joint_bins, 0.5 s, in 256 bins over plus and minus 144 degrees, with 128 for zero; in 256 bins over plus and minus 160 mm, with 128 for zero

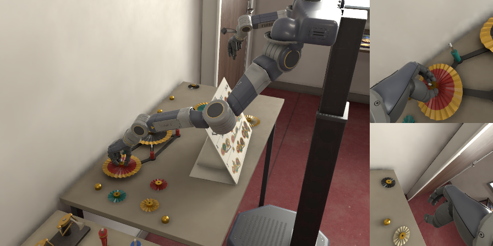R joints 84 84 -102 102 44 -72 84, 444 -475 1018, 0 0 -100, 57 -82 0, 32, tips 15 24 124, 24 70 125, 6 70 125, -10 40 66, -21 39 59. L joints 51 56 -81 41 66 -34 -8, 624 420 838, 0 0 -100, -100 -3 0, 17, tips 16 -31 124, 24 -62 125, 7 -63 125, -10 -43 56, -22 -42 51. Torso joints 685. Base. Camera -91 1439 1735, 34 -79 -50, -92 -40 0

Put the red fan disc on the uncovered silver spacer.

135 131 127 136 131 138 115 92 128 128 128 128 128 128 128 128 128 128 128 128 128 128 128 132 131 125 135 126 125 135 84 128 138 129 129 119 129 128 120 129 128 128 129 128 128 128 128 128 128 128
